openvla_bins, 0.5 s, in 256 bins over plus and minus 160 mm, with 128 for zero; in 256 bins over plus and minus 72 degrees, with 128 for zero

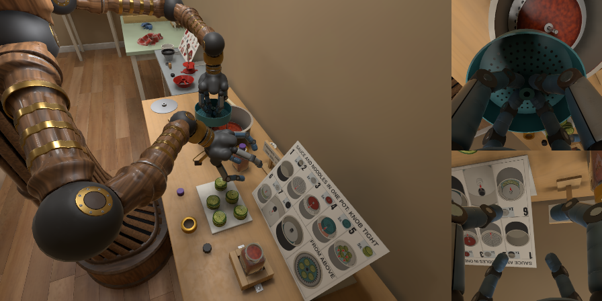R 79 43 841, 74 43 51, 40 -90 19, 100, tips 0 -60 179, 59 0 179, 0 60 179, -60 0 179. L -56 -182 1029, -4 73 68, 83 -36 43, 15, tips 0 18 177, 18 0 177, 0 -17 176, -17 0 177. Base. Camera 804, 3 -73 -69

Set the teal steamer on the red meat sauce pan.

128 128 128 128 128 128 131 128 128 128 128 128 128 128 128 128 128 128 128 177 118 181 128 128 128 0 128 128 128 128 128 128 129 128 128 128 128 128 128 128 128
